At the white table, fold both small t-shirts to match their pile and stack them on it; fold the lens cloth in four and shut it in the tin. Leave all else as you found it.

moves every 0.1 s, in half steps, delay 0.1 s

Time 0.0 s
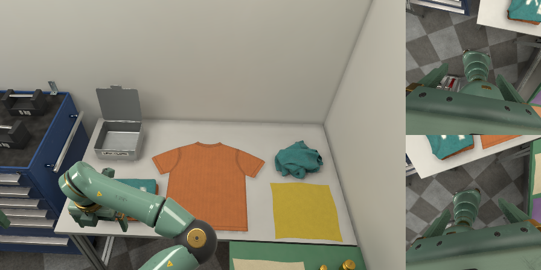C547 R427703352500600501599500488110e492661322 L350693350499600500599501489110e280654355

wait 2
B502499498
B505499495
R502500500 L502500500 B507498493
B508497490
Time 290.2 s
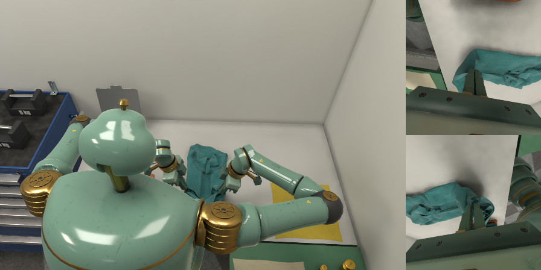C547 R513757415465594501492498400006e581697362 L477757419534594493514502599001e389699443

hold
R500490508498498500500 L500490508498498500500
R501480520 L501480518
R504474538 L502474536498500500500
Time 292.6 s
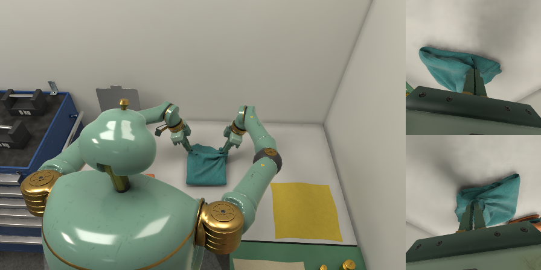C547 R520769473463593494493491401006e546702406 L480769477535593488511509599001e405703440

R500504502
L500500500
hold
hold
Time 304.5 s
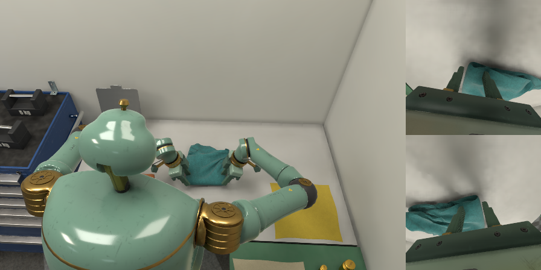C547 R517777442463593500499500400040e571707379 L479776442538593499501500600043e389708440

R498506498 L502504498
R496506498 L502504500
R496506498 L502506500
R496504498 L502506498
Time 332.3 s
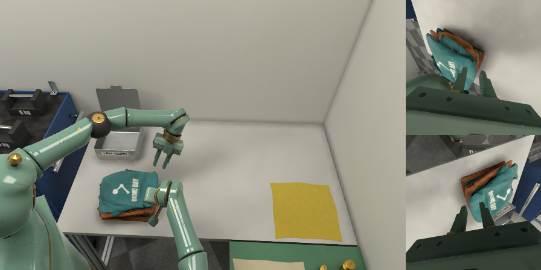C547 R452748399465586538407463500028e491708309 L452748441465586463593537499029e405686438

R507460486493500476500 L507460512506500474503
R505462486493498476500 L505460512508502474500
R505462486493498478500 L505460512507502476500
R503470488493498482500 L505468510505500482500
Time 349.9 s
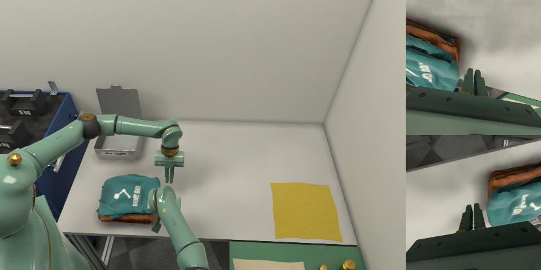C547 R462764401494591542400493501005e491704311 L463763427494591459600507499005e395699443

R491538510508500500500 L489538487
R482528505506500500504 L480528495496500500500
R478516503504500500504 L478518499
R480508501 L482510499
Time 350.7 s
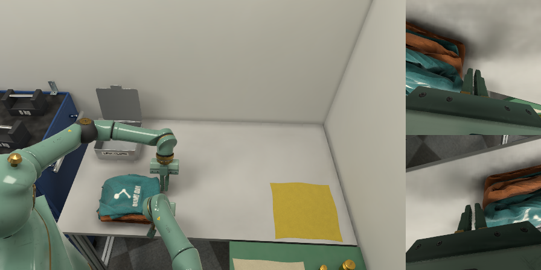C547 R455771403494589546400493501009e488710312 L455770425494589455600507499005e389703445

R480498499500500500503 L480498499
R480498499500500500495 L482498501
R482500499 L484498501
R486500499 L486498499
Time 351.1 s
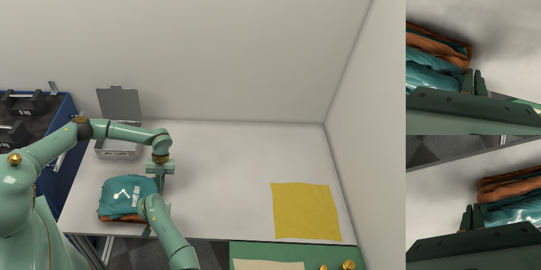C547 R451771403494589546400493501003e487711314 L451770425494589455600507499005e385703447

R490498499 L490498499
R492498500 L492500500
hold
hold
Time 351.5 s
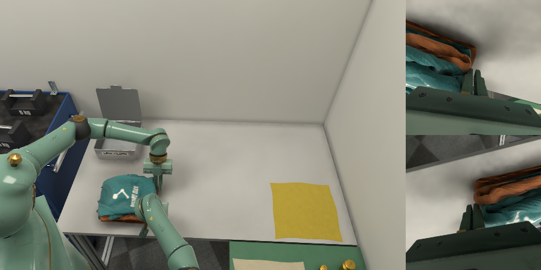C547 R450771403494589546400493501003e487711314 L450770425494589455600507499005e383703447

hold
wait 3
R508498498 L508496498
R520498499498500500504 L518496499
R532494498 L532492500
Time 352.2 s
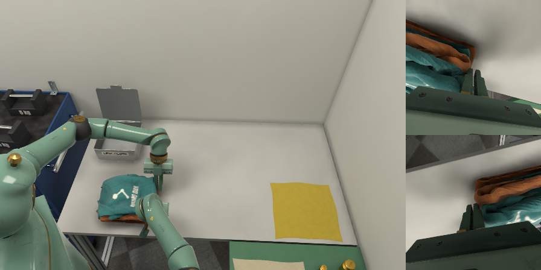C547 R452771403494589545400493501004e487710314 L452770425494589455600507499005e385703447

R540488496496500500505 L542488502502500500504
R549482489492500498500 L547482511506502498500
R551476481486500497505 L551476519510502499506
R551472477482500497500 L553472525514500497500
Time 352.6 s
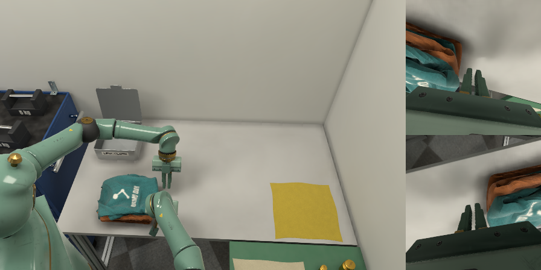C547 R462768401495592540400494501014e490705312 L462766428493591459600507499014e395700442

R550470473482498497505 L550470527518500495504
R550472467482498495500 L551476521524502493500
R552478461484500495503 L551482511526502494504
R549484459486500497500 L548486499528500494500
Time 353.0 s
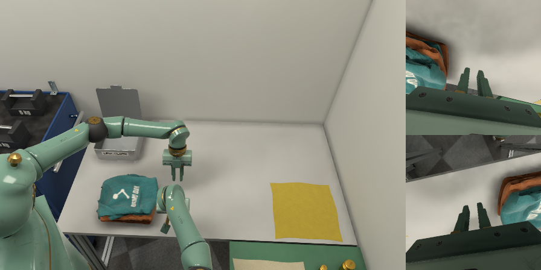C547 R473762394498596528400497501022e494697309 L473761432497596474600503499022e404695437

R543488458490500497500 L544490495531500492500
R537488458492502498500 L539492490533500490500
R533490458492502498505 L535494488533500492504
R531492458492500498500 L531494486533500492500
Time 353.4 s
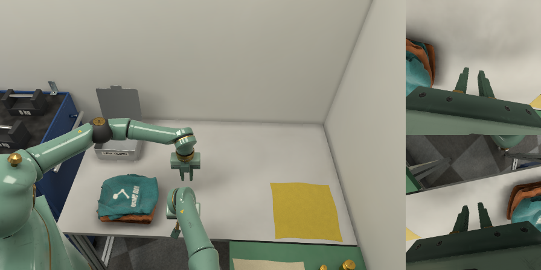C547 R481760385499598522400499502027e497693303 L482760431502600497600498499026e409692434

R528494460494502500500 L527494484531500492500
R524496461496502500500 L525494481531500492500
R522496461496500498500 L523494479531500492503
R520496465496500498500 L519496479528500494500
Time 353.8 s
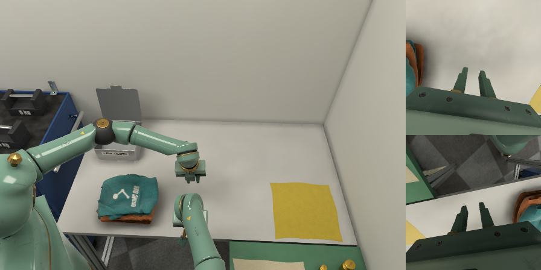C547 R487759376500598518400500503027e500691296 L487759427508598520600492498029e414690430

R516498471498502500503 L515496481522500495500
R511500477 L511498487516502495500
R507500484 L507498490512502497500
R502498492 L502498494506500498500
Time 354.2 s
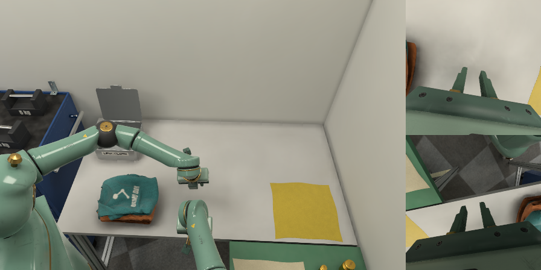C547 R490759371500598518400500503030e501690291 L490759424511594533599490496029e417689426

hold
hold
hold
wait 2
B501500500
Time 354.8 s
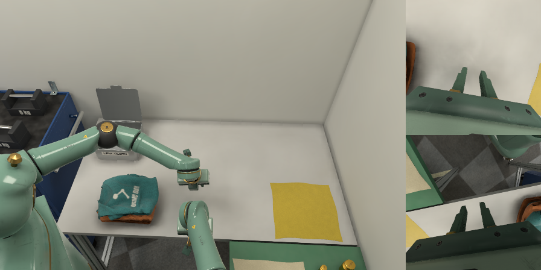C547 R490758371500598518400500503030e501690291 L490758424511594534599489497029e417689426

B503499500
B505498499
B506498499
B508497499
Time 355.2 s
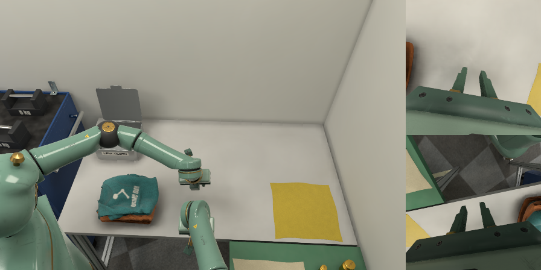C547 R492759371500598518400500504030e503690291 L492758424511594534599489496029e419689426

B510496499
B512496499
B514495499
B515495498
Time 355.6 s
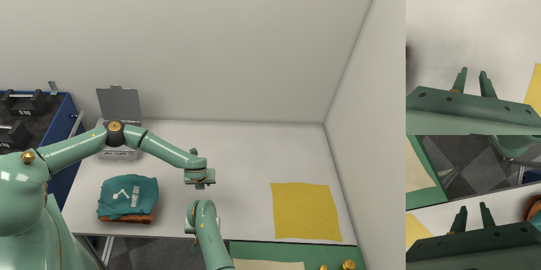C547 R498758372501598518400500504030e508690292 L498758425511594533599489496029e425689427

B517494498
B518494498
B519493498
B520493498
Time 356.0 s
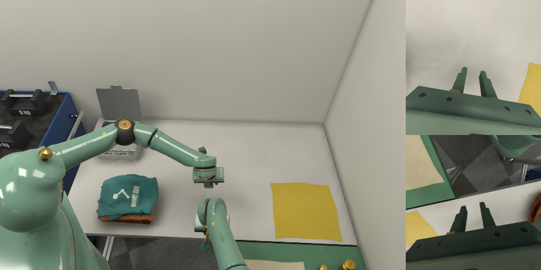C547 R506759373501598518400500505030e516690293 L506758427511594533599489496029e433689429

B522492498
B523492497
B523492497
B523492498
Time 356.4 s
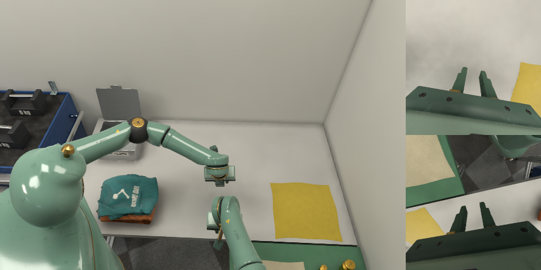C547 R516759375501598518400500505030e525690295 L517759428512594533599490495029e444689431

B524491498
B525491497
B525492497
B524492497
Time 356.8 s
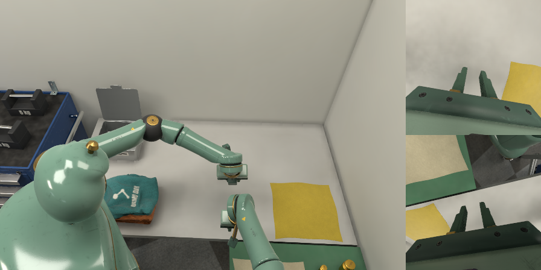C547 R528759377501598518400500506030e536690297 L529759430512594533599490494029e456689434

B524491498
B524491498
B523492497
B522493497
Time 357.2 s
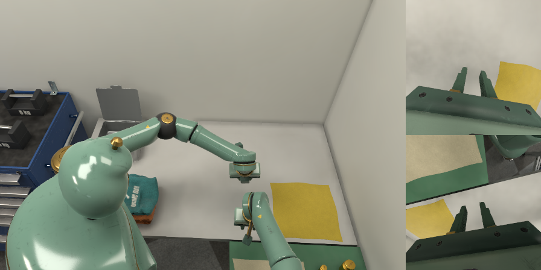C547 R539759378501598518400500507030e546690298 L541759431512594533599490493029e467689436

B521493498
B521492498
B519493498
B518494498
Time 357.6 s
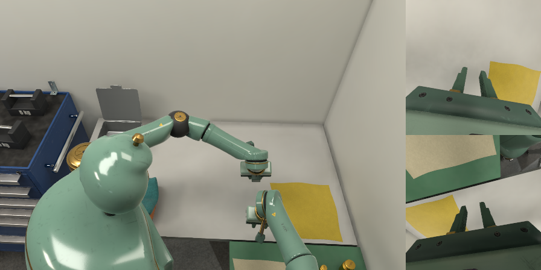C547 R548759380501598518400500508030e555690299 L550759433512594533599490493029e477689438

B517494498
B516494498
B514495499
B512496499
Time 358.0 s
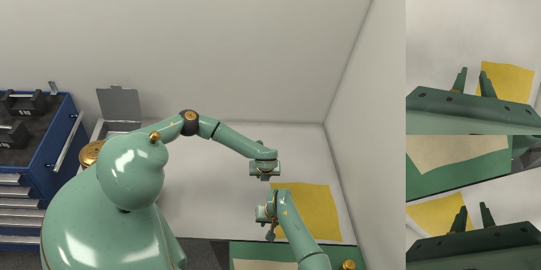C547 R556759381501598518400500508030e562690300 L558759434512594533599490492029e485689439

B510497499
B509497499
B507497499
B505498499
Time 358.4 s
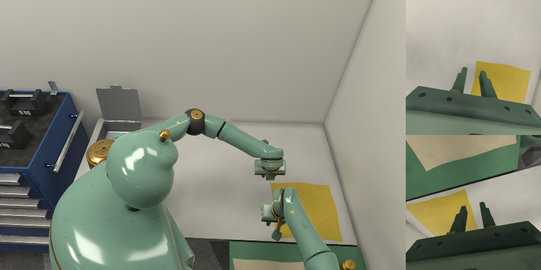C547 R560759381501598517400500508030e566690301 L562759434513594533599489492029e489689440

hold
hold
hold
hold
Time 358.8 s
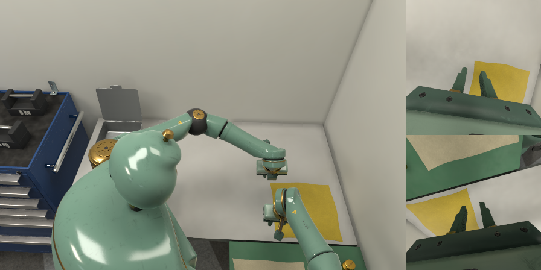C547 R560758381501598518400500508030e567690301 L563758434513594533599489492029e490689440

hold
R506504500 L504506500502510502500
R512510499498500500497 L510514499506520502497
R516516497498498500500 L516520497508526504500
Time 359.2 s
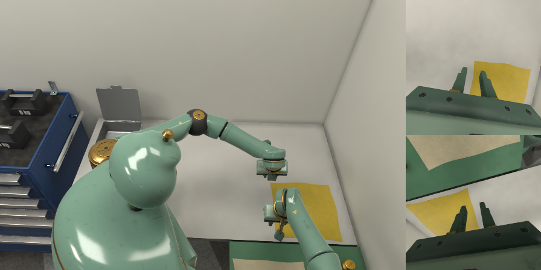C547 R562760381501599517400500509027e567691301 L564760434514593534598491484026e491689439

R518518499498498500500 L518522499508530504500
R522522499498498500500 L518526499508532504500
R520526501498498500496 L518528499508532504497
R520534501 L518534499508530504500
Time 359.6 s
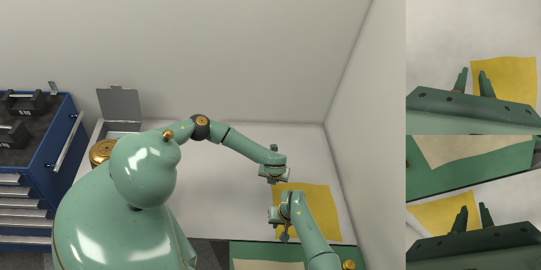C547 R566765381501599515400500507023e566693302 L568766434518592535592496462023e492693435

R518540501498500500500 L520538499508528502500
R514544505 L518542501506520502500
R508548506 L514540507504512500500
R502544506 L508534508
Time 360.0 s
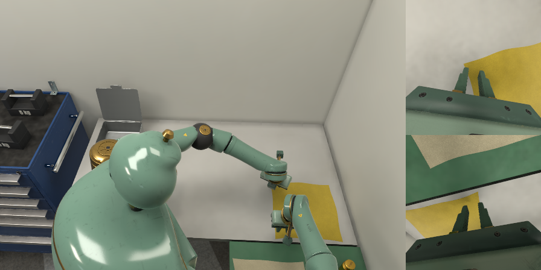C547 R569775382500599514400499507023e565698305 L572775435522591536585500448023e494699430

R500536504 L505526510
R500518502 L502514506
L500504502500500500500
R498498500
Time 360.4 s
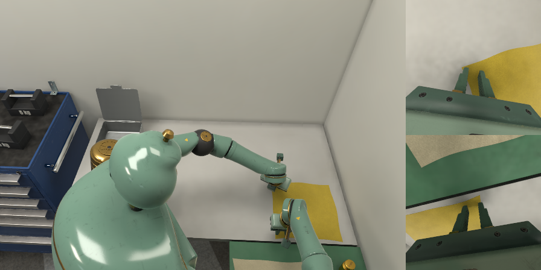C547 R569780383501599514400500507023e564701307 L573778436522591536585500447023e494702428

hold
hold
R500502502 L500500500
R500504504 L500504498
R500504504
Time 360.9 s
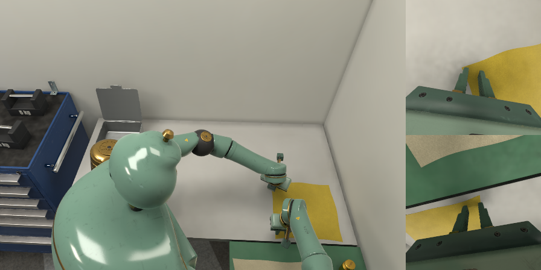C547 R569780383501599514400500507023e564702307 L573779436522591536585500448023e495703427

R500504504 L500504500
R500506504 L500504500
R500506502 L500504500
R500504500 L500504502
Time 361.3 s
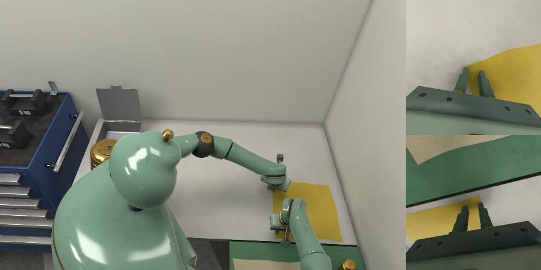C547 R569781384501599514400500507023e563703308 L573780436522591536585500448023e495703427

R500504500 L500504502
R500504500 L500504500
R500504500 L500504500
R500504500 L500506502
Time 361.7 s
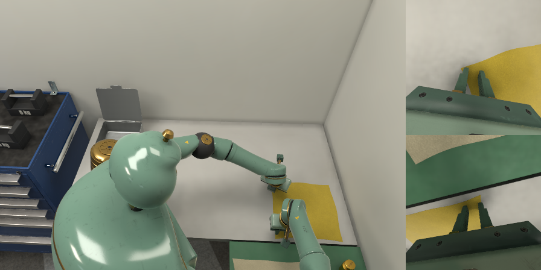C547 R569782384501599514400500507023e563703308 L574781437522590536585500448023e495704426

R500506502
R500506502
R500506502500498500497 L498504500500500500496
hold
